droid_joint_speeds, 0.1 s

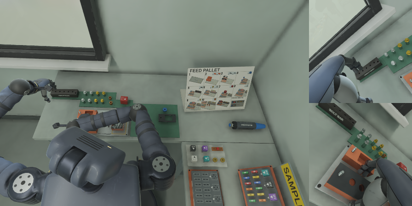R joints 74 -8 -95 93 38 -99 107, 442 151 48, -1 1 -100, 99 -13 -1, 65, tips 15 7 124, 24 86 125, 7 86 125, -10 41 61, -21 39 56. L joints 89 66 -77 109 71 -72 38, 560 300 227, 1 1 -100, -99 12 -1, 69, tips 15 -5 124, 23 -88 126, 6 -89 126, -10 -40 66, -21 -39 60. Torso joints 680. Camera -82 -153 1062, 54 -10 -84, -11 -99 5

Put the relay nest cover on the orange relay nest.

[0.16, 0.07, 0.24, 0.20, 0.16, -0.23, -0.08, 0.32, 0.000, 0.000, 0.000, 0.000, 0.000, 0.000, 0.000, 0.000, 0.000, 0.000, 0.000, 0.000, 0.000, 0.000, 0.000, 0.00, 0.00, 0.00, 0.00, 0.00, 0.00, 0.00, 0.28, 0.000, 0.000, 0.000, 0.000, 0.000, 0.000, 0.000, 0.000, 0.000, 0.000, 0.000, 0.000, 0.000, 0.000, 0.000, 0.000]
